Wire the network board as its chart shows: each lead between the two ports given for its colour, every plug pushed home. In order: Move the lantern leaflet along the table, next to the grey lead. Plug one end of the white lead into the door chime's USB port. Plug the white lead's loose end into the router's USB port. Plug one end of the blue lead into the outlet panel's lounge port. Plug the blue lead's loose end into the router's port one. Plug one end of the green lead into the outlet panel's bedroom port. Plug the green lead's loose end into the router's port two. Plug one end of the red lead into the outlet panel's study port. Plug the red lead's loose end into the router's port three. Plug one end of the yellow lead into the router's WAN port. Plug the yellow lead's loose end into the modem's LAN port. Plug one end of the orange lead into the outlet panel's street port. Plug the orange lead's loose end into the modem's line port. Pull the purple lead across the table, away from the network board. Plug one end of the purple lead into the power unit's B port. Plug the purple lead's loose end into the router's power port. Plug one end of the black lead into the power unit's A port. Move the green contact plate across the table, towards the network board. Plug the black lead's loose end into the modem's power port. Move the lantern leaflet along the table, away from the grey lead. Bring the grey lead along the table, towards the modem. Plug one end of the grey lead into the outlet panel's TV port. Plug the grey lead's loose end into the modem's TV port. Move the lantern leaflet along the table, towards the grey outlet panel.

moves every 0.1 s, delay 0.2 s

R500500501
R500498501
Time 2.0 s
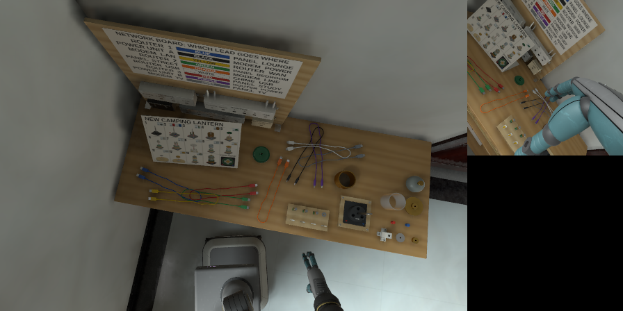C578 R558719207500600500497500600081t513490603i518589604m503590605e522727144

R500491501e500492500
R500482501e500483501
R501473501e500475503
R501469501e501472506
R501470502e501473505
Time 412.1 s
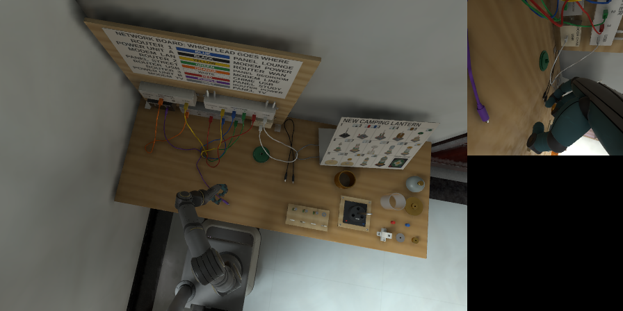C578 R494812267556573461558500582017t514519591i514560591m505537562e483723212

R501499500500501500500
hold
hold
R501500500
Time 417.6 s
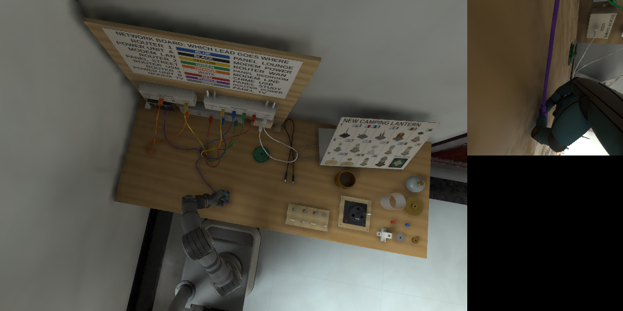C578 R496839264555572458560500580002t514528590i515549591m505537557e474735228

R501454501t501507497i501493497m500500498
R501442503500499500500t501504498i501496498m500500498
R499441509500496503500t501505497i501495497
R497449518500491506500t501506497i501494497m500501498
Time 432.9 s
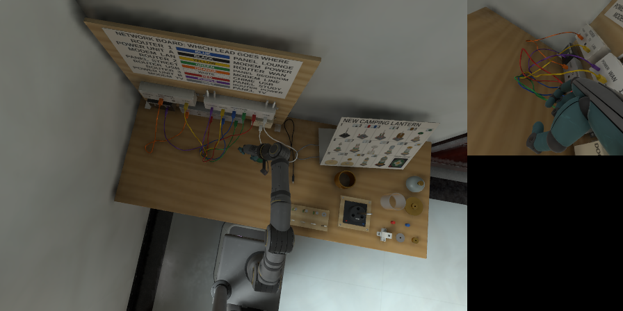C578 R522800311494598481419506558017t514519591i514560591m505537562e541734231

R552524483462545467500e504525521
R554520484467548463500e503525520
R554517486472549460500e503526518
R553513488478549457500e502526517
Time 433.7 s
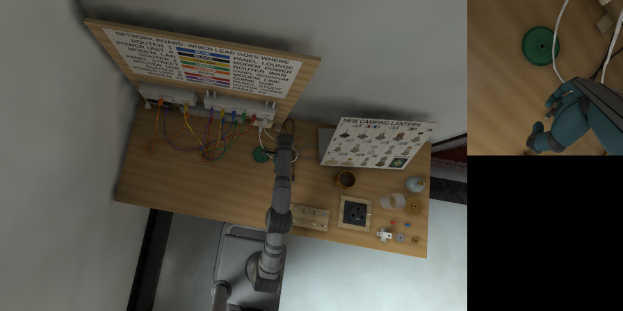C578 R555813297489558419529580553017t514519591i514560591m505537562e544750245

R539497495500534456500e501520509
R534495496502530459500e501519508
R529494496503525463500e500517507
R524495497504521467500e500515506
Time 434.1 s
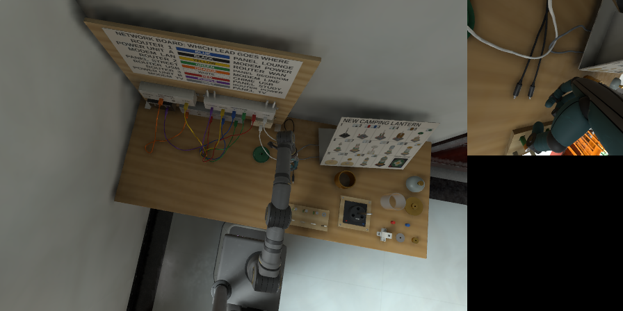C578 R570814295483560422584551521017t514519591i514560591m505537562e544757248

R519495497504516473500e500511505
R515495498503512479500e500509502
R511496498502508485500e501507502
R506497499501505491500
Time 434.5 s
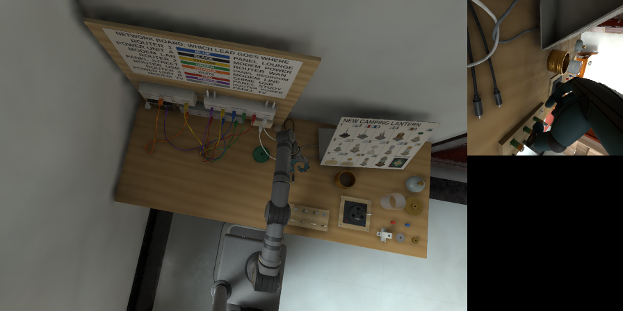C578 R578812294489569429599514497017t514519591i514560591m505537562e545762250

R503499499
hold
hold
hold
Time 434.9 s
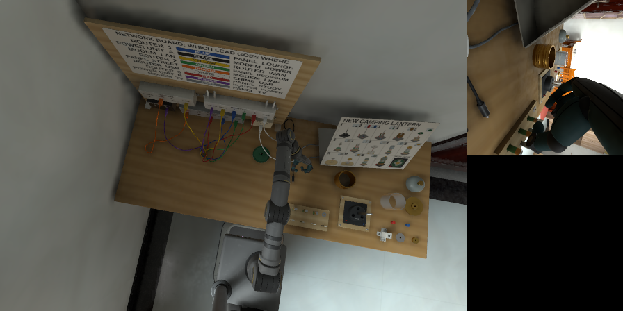C578 R581811294493572431599500489017t514519591i514560591m505537562e545764251

R500515500
R499529501501499500500
R499529501
R500517500
hold
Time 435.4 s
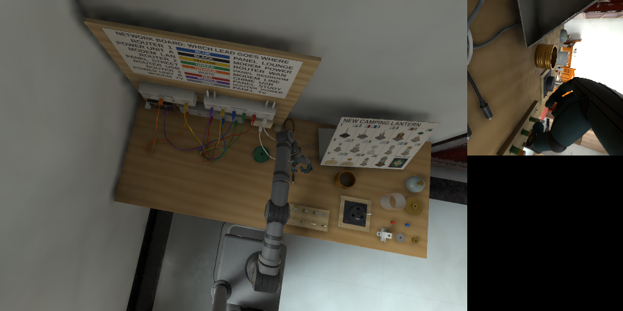C578 R581815294493572431599500490017t514519591i514560591m505537562e545766251

hold
hold
hold
R500512498t500502500i500499500
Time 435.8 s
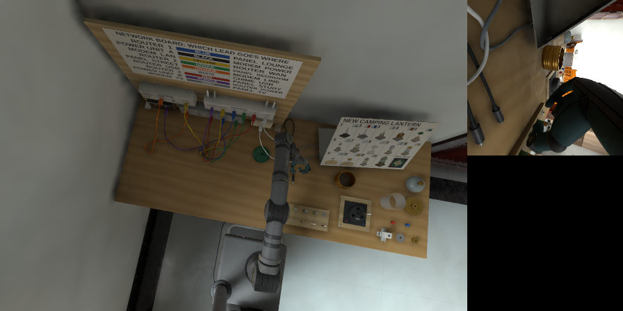C578 R581820294493572431600500490017t514519591i514560591m505537562e545767252

R499525495500499500500t500508498i501493498m500500499
R498537493t500502499i500498499m500499500
R498539492500498500500t500508498i501493498m500499499
R499536493t500498501i500502501m500500501
R500531494t500501500i500498500m499500500
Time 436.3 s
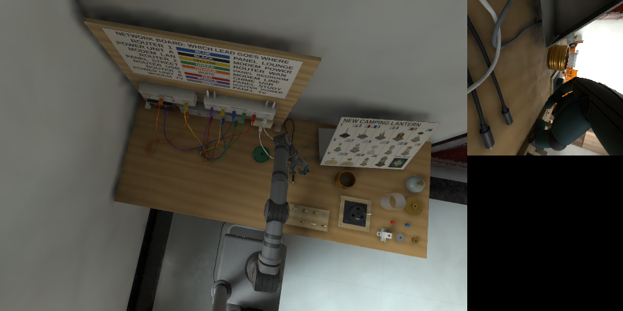C578 R581826293494572431600500491010t514523590i515556590m505537562e545767252

R500523495t500496501i499503501m500500501
R500517497
R500510498
Ri500501501
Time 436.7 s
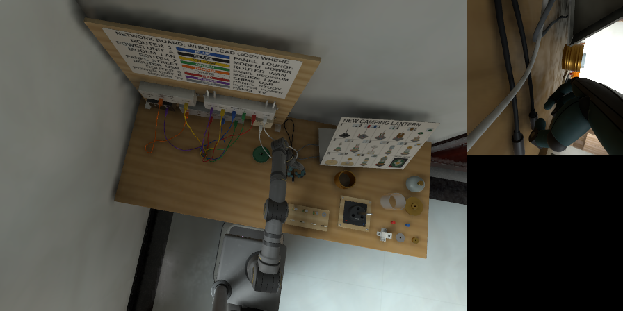C578 R581837291495572431600500492009t514524590i515555591m505536562e545770252

hold
hold
Rt501504501i500496501
hold
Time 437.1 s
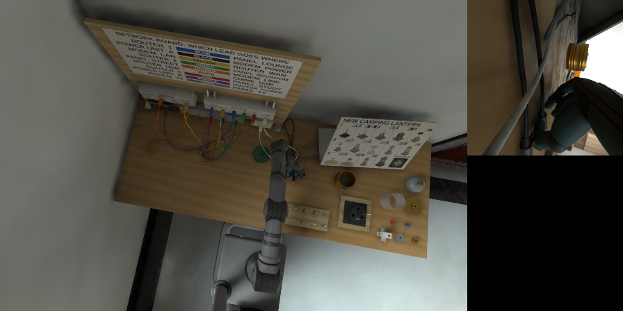C578 R581839291495572431600500492012t514522590i514557591m505536562e545771253

Rt501504500i501495500
Rt501503500i501495500
Ri501495500
Rt501502500i501495500
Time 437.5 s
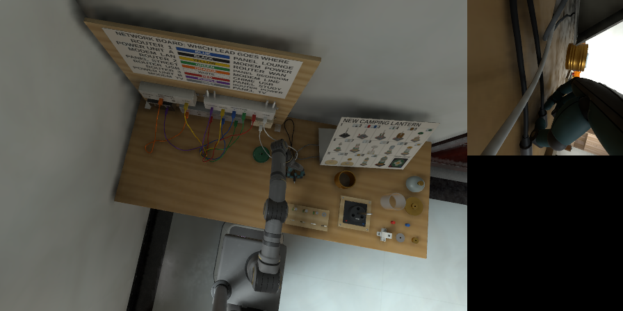C578 R581839291495572431600499492007t514525591i515554592m505536562e545771253

Rt501502500i501495500
Rt501502500i501495500
Rt500502500i500495500
Rt500500499i500498499
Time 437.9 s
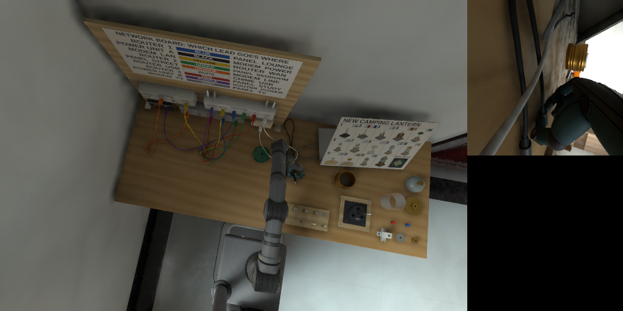C578 R581839291495572431600499492003t514527591i515550592m505536562e545771253

Rt501503497i501495497m500500498
Rt501507496i501492495m500500497
hold
Rt501508497i502491496m500500497
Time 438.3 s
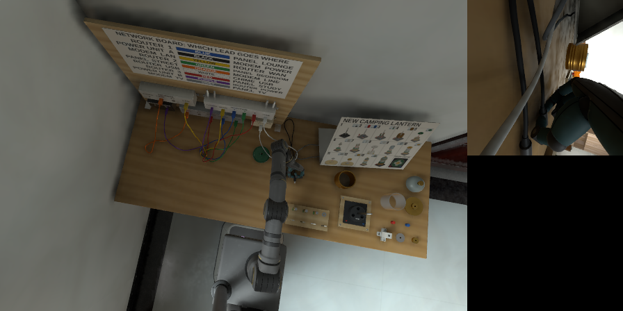C578 R581839291495572431600499492002t515528589i515549591m506536561e545771253

Rm500500497
hold
R499495499m500500497
R499484497
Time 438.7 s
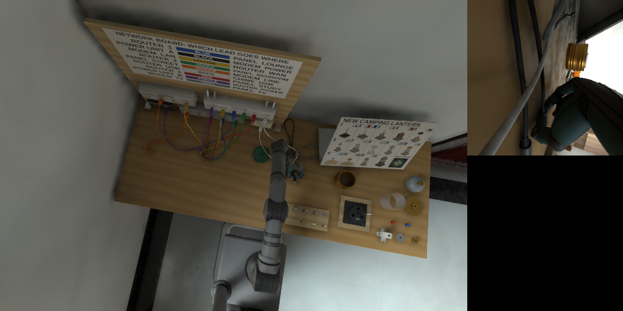C578 R581839290495572431600499492002t515529590i516549591m506536558e545771253

R497468491
R494453482t500505498i500493497m500500498
R489448472t500503499i499495498
R483450463i500495497m500501498
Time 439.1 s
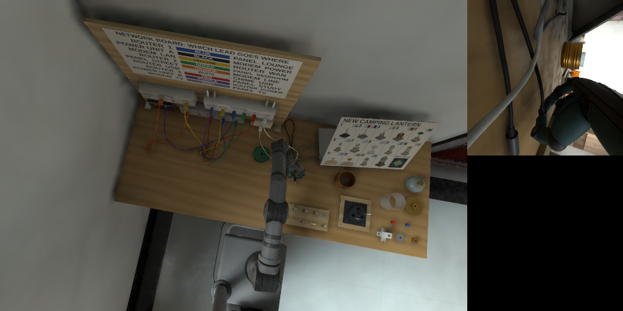C578 R580833289495572431600500492001t515529590i516549592m506536555e544766252

R475456459499498501500t501505498i501494497
R468461460499492502500t501506497i502493496m500501499
R463468468499486503500t501507497i502492496e486454461
R463475478499481503500t501508496i502492495
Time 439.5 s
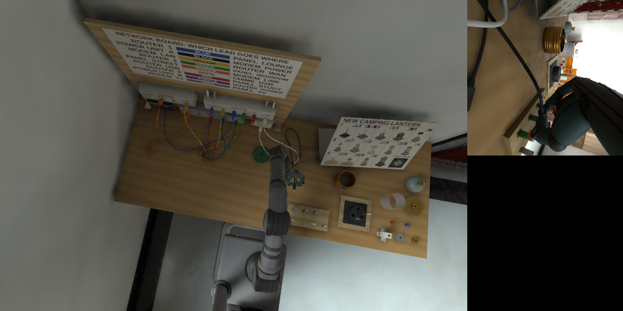C578 R574818278495573431600500493002t515528590i515548592m506537553e541746243

R465481487499478503500t501509496i501491495
R467486494499477503500
R469489498499477503500t500506498i499493497
R470490500499477503500t500504499i499495498
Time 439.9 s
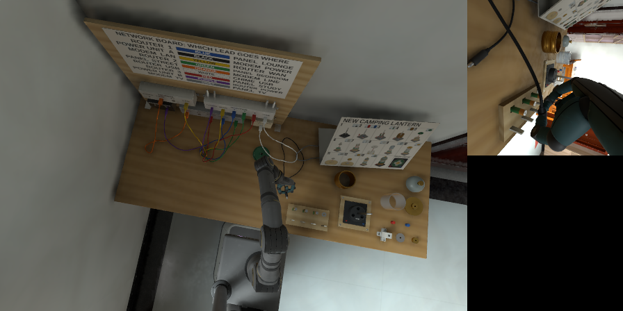C578 R564810270506572431599503512002t515528590i517548592m506538553e536733231

R471491500498478503500
R471491500498478503500
R471491499498478503500
R471491500498477503500
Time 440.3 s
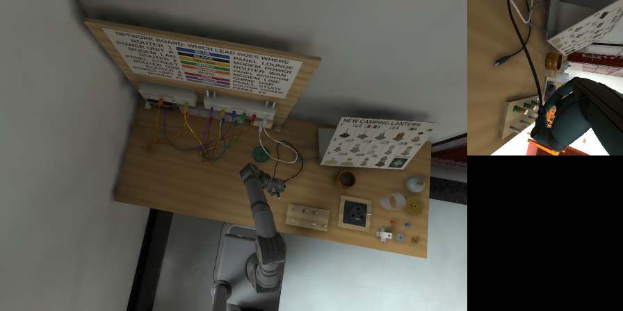C578 R553806270524572435591507540003t515528591i515548592m506538553e532728224

R472491500498477503500
R472491500498477503500
R477492499499481502500
R485495499499488501500
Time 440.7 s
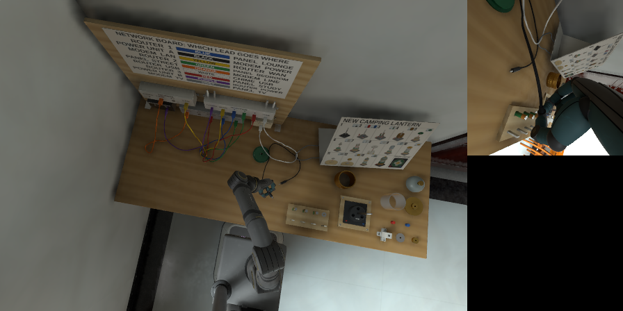C578 R543803270538571441577511563003t515528591i515548592m506538553e530724218

R494498500
hold
hold
hold
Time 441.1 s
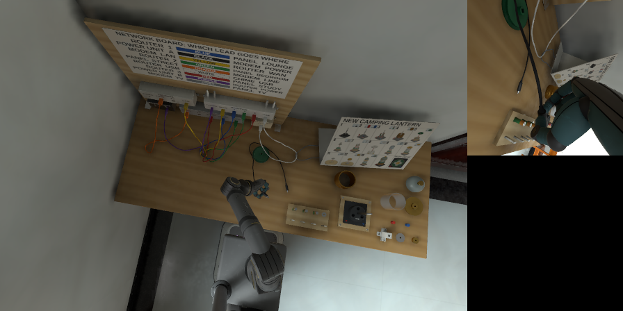C578 R538802270545571446568512573003t515528591i515548592m506538553e529723214

hold
hold
hold
R501500501
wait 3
R501500500 B500501500
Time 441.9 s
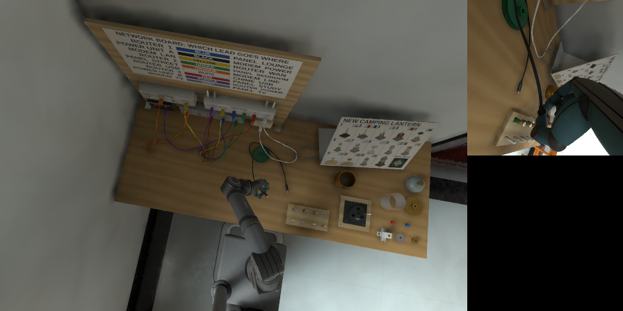C578 R538802270545571446568512572003t515528591i515548592m506538553e529723214

B497509500
B493524500
B488539500
B486548501
B486549501
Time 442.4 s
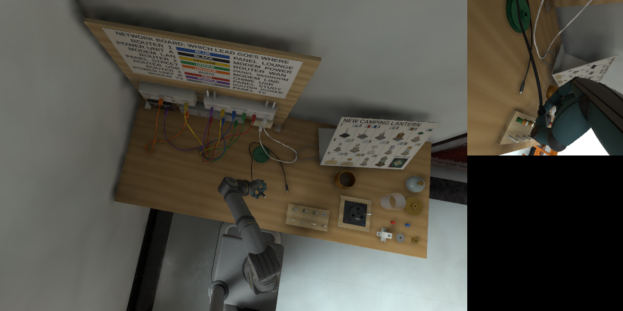C578 R533802270544571446568513572003t515528591i515548592m506538553e525723214

B488542500
B492528500
B496514500
R504500500500500501500 B499510500
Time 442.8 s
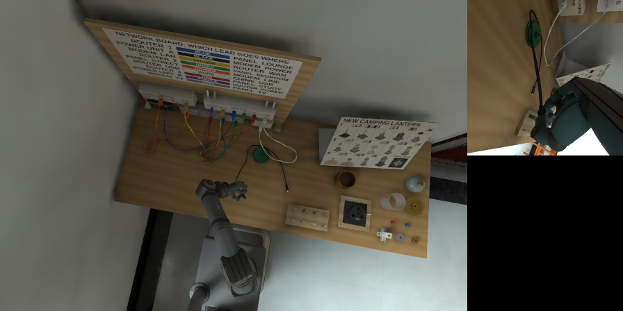C578 R513802268545571446568512572003t515528591i515548592m506538553e506723212

B500516500
B500528500
B500539500
B500549499
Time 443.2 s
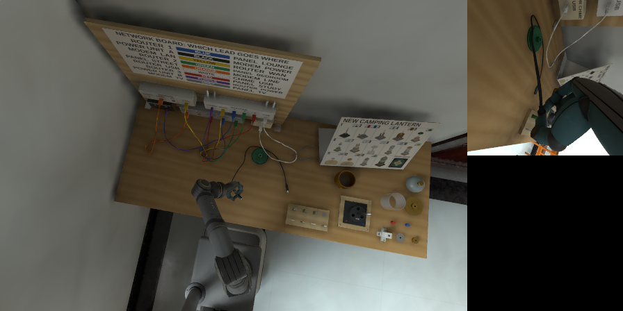C578 R509802268544572446568513572003t515528591i515548592m506538553e500723212

B500557499
B500564499
B500569500
B500572500
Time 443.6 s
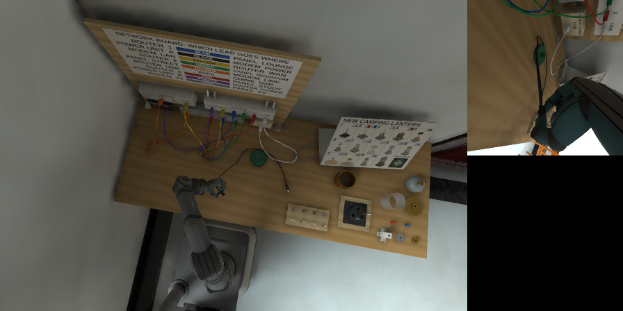C578 R489802272544572446568513572003t515528591i515548592m506538553e482723215

B500574499
B501575499
B500573499
B500570500
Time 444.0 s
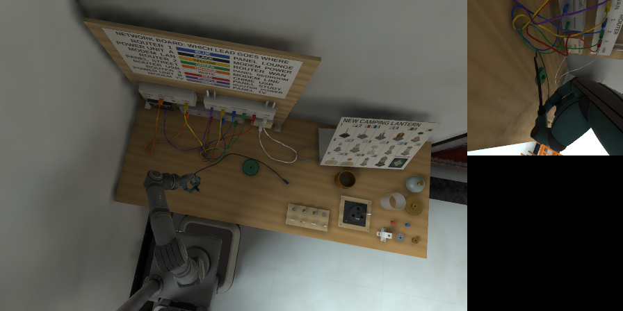C578 R464802277544571446568513572003t515528591i515548592m506538553e455723220

B500564499
B500558499
B500550499
R502499500 B500541500
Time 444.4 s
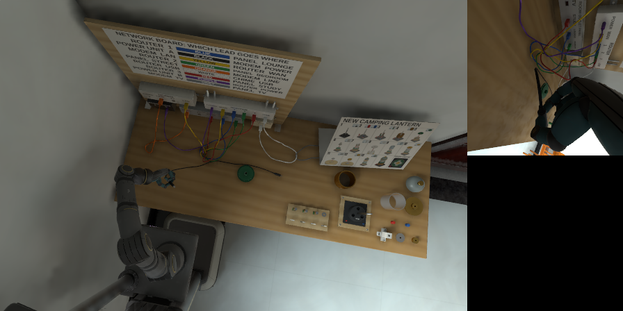C578 R434802283544571446568512572003t515528591i515548592m506538553e428723226

B500531500
B500520500
hold
hold
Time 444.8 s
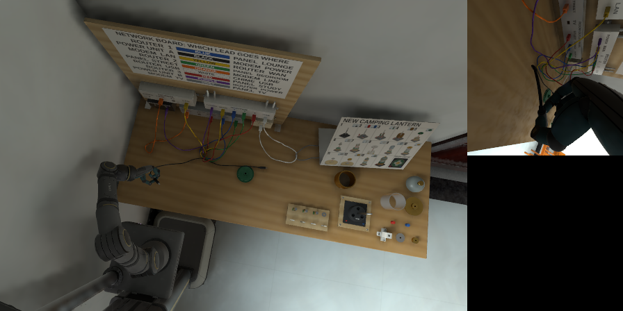C578 R419802286544571446568513572003t515528591i515548592m506538553e411723229

hold
hold
Ri501495496m500500501
hold
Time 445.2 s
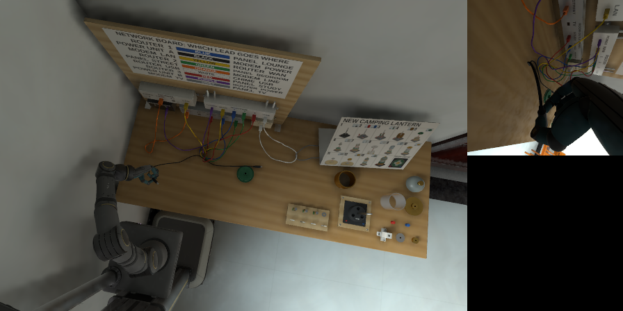C578 R419802286544572446568513572003t515528591i515548592m506538553e409723230

hold
hold
hold
R501499504499492501500
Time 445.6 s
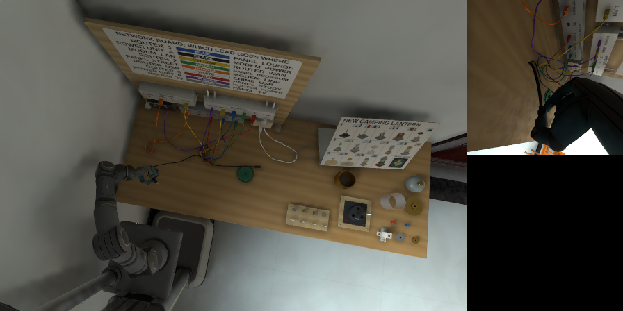C578 R418802286544571446568513572003t515528591i515548592m506538554e409723230

R502498509498484501500
R503498512498478502500
R503498513498476502500
R503498513497476502500
R503497513497475502500
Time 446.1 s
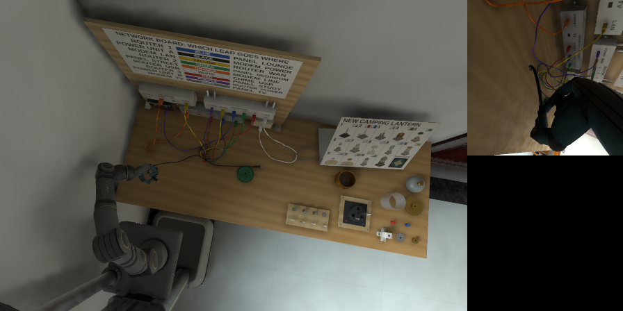C578 R419801288550571451558514580003t515528591i515548592m506538554e409722228

R503498513497475501500
R503497513497475501500
R503498513497476501500
R504498512497476501500
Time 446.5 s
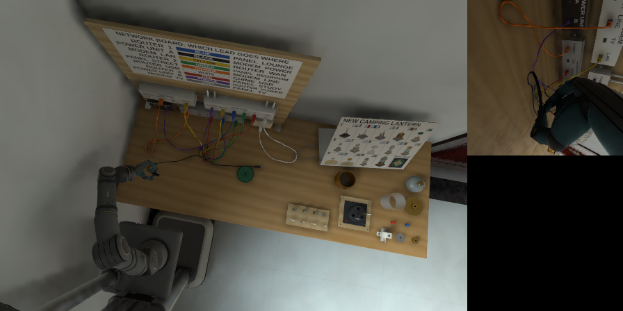C578 R420801293561571464533518593003t515528591i515548591m506538554e410720223

R504498512497476501500
R504498512497475500500
R504497513497475500500
R504498513497475500500t499505498
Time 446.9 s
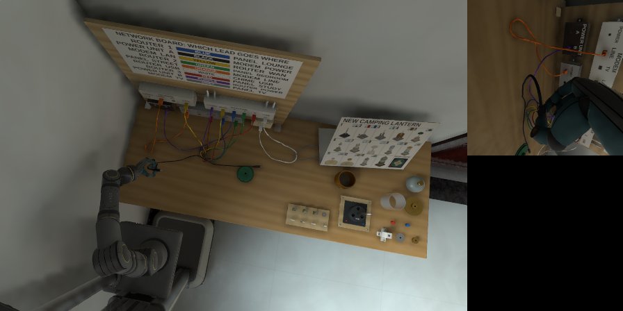C578 R421800298568570480506522597003t515528591i515548591m506538554e411719218

R504498513497476500500t499504498
R504498512497476500500t499505498
R505497512497476499500t500504498i501495497m500500499
R505497512497475499500t500505498i501494497
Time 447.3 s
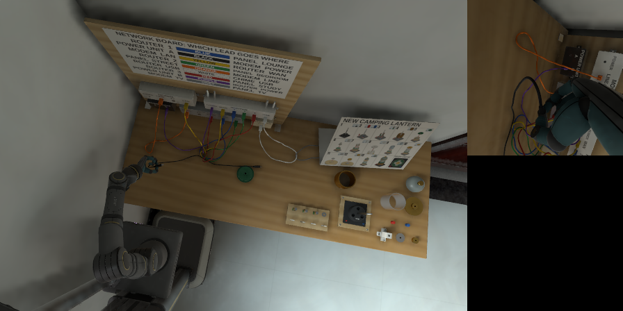C578 R422800303572569497478526594003t514528591i515548591m506538554e412718214

R505498513497475499500t500506498
R505498513497475499500t500505498
R505498513497476498500t500506498
R505498513498476498500t501507497i502493496
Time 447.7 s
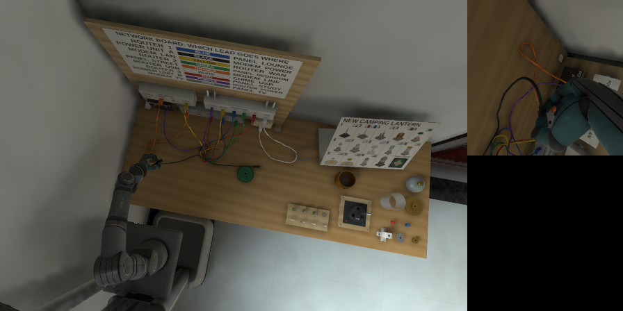C578 R424799307571569515453530583003t514528590i515548592m506538553e413718212

R505499514498476498500t501508497i502492496
R506499515498475497500t501509496i502491495
R506499516498475497500t501509496i501490494
R507500517499475497500
